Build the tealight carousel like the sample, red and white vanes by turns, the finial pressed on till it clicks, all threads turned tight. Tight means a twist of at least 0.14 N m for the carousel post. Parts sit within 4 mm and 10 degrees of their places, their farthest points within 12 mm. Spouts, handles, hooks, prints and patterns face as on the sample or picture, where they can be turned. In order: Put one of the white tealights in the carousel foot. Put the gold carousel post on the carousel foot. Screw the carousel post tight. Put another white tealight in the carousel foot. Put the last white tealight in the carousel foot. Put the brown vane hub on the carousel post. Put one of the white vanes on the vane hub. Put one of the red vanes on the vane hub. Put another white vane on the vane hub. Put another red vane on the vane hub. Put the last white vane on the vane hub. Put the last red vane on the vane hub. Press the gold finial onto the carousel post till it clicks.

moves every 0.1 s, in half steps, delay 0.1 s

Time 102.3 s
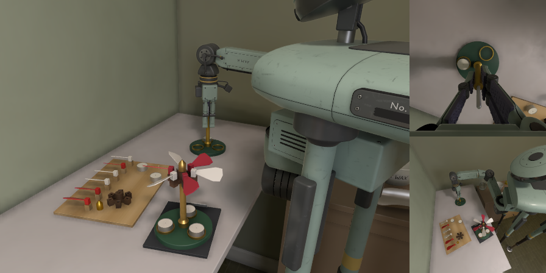C523 R506597517500600499511499401013e585548474

R498504501
hold
R500502500
hold
hold
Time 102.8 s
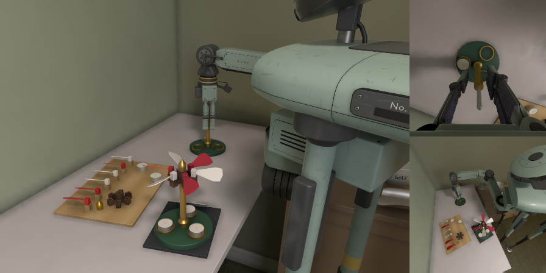C523 R506598517500600499511499401046e585548475

hold
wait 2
R500496500
R500488500
R500478500
R499462498
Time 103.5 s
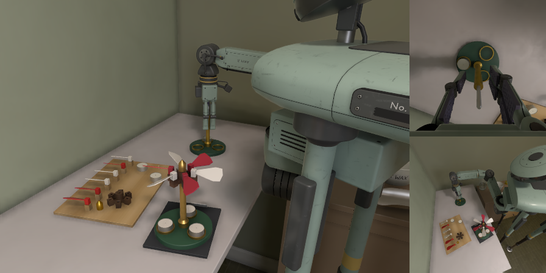C523 R506596517500600499511499401049e584547474

R499446498
R500432500
R498426496500498500500
R491426485500490500500e483484497
R482438466503476501500e488506508
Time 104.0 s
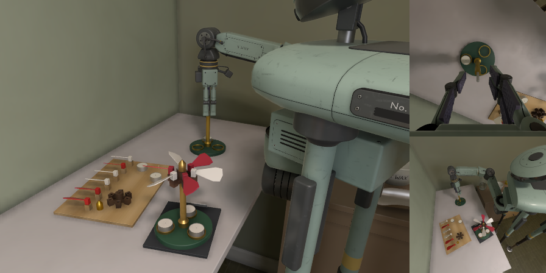C523 R506580516500600499512499401049e581541472

R468466442507448506500e503520512
R457498423511424508500
R452520412512412507500
R450532408514408507500
R451538410516406506500
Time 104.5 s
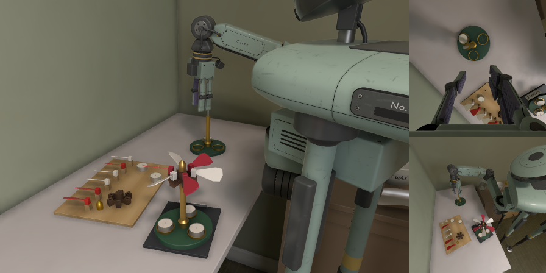C523 R496576499493600506564509424049e583547475

R450540408520404504500e492544526
R452542412521410501500e481542526
R453544414522410501500e472538526
R453546414523410498500
R455546413527410496500
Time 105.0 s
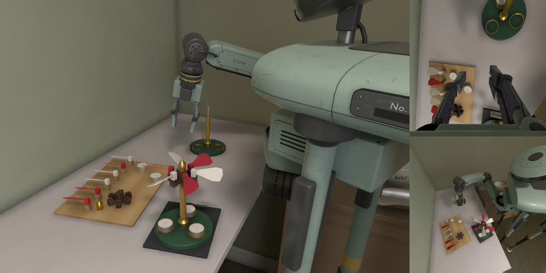C523 R483587475482597516598518501049e577556481

R454550416529412495500
R454552420528414494500
R457558432525426493500
R459560446522442494500
R471550472513470499500
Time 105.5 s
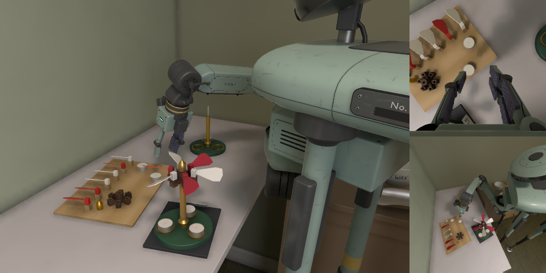C523 R470603454473593524568501573049e563559486

R482536491e479518508
R493518499498498501500
hold
hold
hold
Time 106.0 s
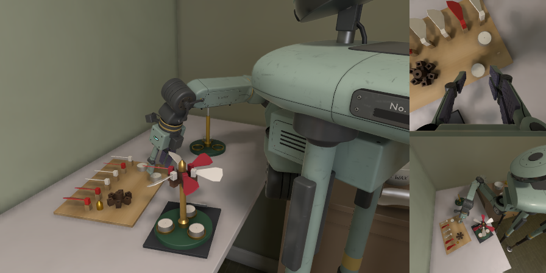C523 R468608453472593524564500576049e560562487

R499504503
R496518506
R493534510
R491538509
R490530507
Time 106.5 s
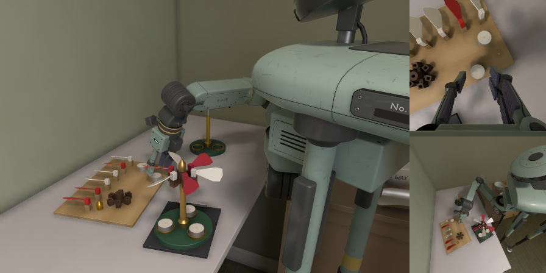C523 R467612454472593524565500576049e560565488

R495516504
hold
R500500500
hold
R500500500500500500482
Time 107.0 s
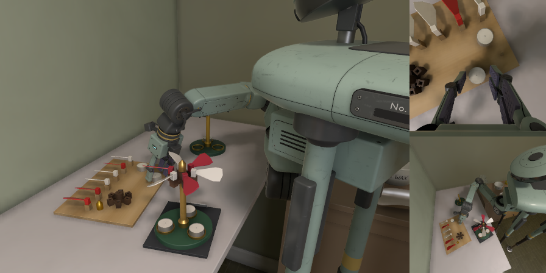C523 R466615455472593524565500576049e560565488

hold
hold
hold
hold
hold
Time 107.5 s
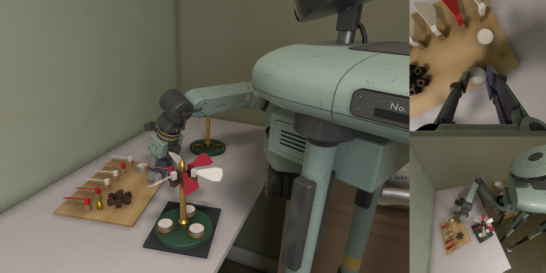C523 R466615455472593524565500576034e560565488

R500498500
R500488500
R501476502500502500500
R506460513500506500500
R514450529499514498500
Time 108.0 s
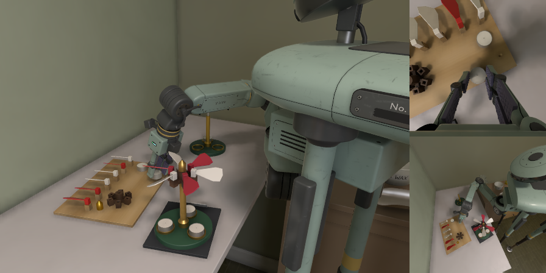C523 R467611456472593524566500575034e560563487

R529454553496532495500
R542466575493550494500
R552476597494566496500
R556488606496572495500
R558496610498574496500e538486487
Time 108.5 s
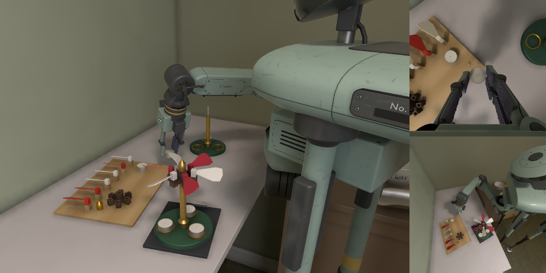C523 R478602476488595528593501538034e571558484

R560502609503574496500e530488488
R559508607507572497500e524488489
R556516606510570498500
R550526593511560499500
R539534574511544499500
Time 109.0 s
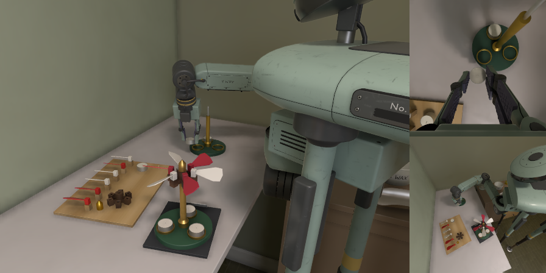C523 R493605503509594533597499476034e577556481

R524534546506526499500
R511530524
R503518505
hold
hold
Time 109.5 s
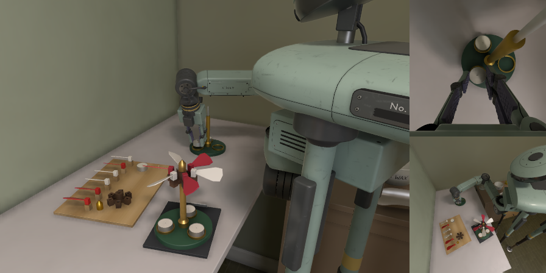C523 R496611510514593535594499465034e578557482

hold
R501506502
R499510503501500502500
R499512503
R500510500
R500510500
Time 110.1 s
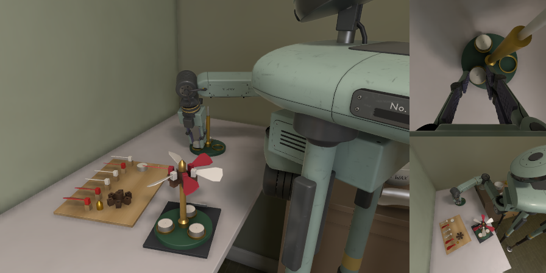C523 R496613510513593535594500465034e578558482

R500508500
hold
R500502500
hold
hold
R500500500500500500515
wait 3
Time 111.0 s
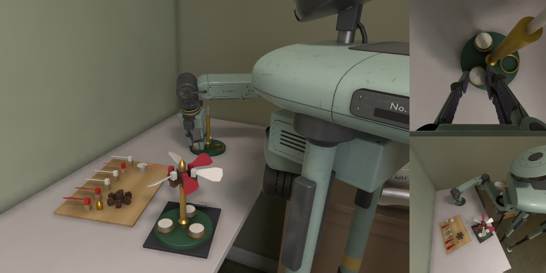C523 R496614510513593535594500465034e578559482

hold
hold
hold
hold
hold
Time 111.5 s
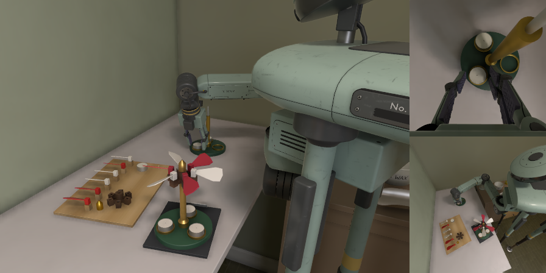C523 R496614510513593535594500465049e578559482

hold
R500498500
R499494498
R498486496
R497478495
R496470491500498500500
R485460478497490499500
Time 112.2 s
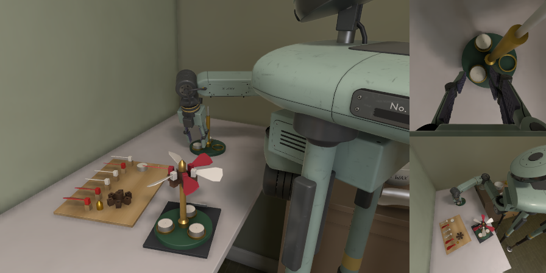C523 R496610509513593535594500465049e578557481

R469454462496478500500
R446460437493454499500
R427472419491432500500
R416484411492418502500e464520517
R413494408495414503500e459528521
